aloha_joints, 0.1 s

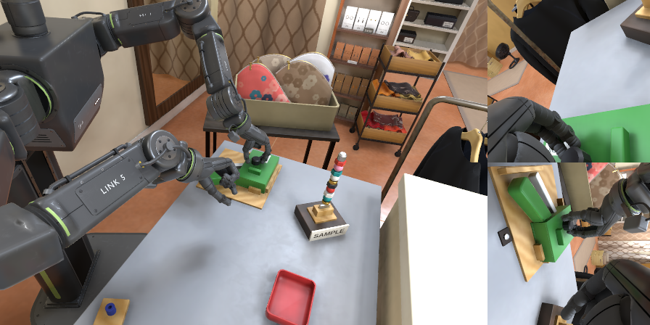R joints 91 78 -98 138 45 -46 -2, 472 -224 128, 60 -27 -76, 41 91 0, 12, tips 13 22 104, 13 56 105, 5 37 63, -8 34 55, -18 32 50. L joints 107 8 -122 94 67 -66 108, 552 -9 57, -1 0 -100, -98 -22 1, 27, tips 12 -19 105, 20 -59 105, 5 -58 105, -9 -35 48, -18 -35 43. Torso joints 657. Base. Camera 439 -676 585, 9 77 -63, 100 -6 8
[1.870, 0.140, -2.134, 1.643, 1.165, -1.152, 1.885, 0.34, 0.012, -0.019, 0.105, 0.020, -0.059, 0.105, 0.005, -0.058, 0.105, -0.009, -0.035, 0.048, -0.018, -0.035, 0.043, 1.593, 1.355, -1.702, 2.403, 0.791, -0.806, -0.030, 0.15, 0.013, 0.022, 0.104, 0.013, 0.056, 0.105, 0.005, 0.037, 0.063, -0.008, 0.034, 0.055, -0.018, 0.032, 0.050, 0.657, 0.000, 0.000, 0.000]

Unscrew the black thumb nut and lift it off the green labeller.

[1.823, 0.328, -2.085, 1.720, 1.058, -0.826, 1.337, 0.38, 0.012, -0.017, 0.105, 0.020, -0.060, 0.105, 0.005, -0.060, 0.105, -0.009, -0.034, 0.052, -0.018, -0.034, 0.047, 1.593, 1.356, -1.702, 2.403, 0.791, -0.805, -0.031, 0.15, 0.012, 0.022, 0.104, 0.013, 0.057, 0.105, 0.005, 0.037, 0.062, -0.009, 0.034, 0.056, -0.017, 0.032, 0.050, 0.658, 0.000, 0.000, 0.000]
